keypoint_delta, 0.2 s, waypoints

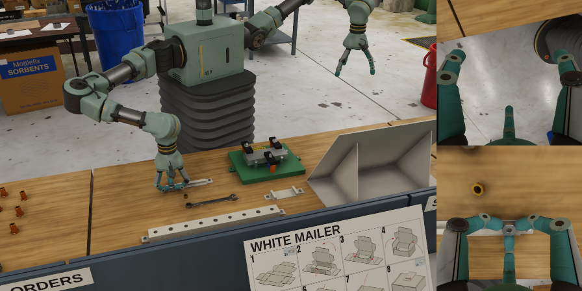R -180 783 1026, 0 100 0, -96 0 27, 22, tips 0 -20 132, 16 10 132, -16 10 132. L 527 553 1490, 0 100 0, -83 0 -56, 142, tips 0 82 147, 71 -41 147, -71 -41 147. Base. Camera 788, -2 52 86, 100 3 0

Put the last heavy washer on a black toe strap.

R500499500493501502507501498t500504500i496497500m504498500 L500500500500500500500500500 B500500500
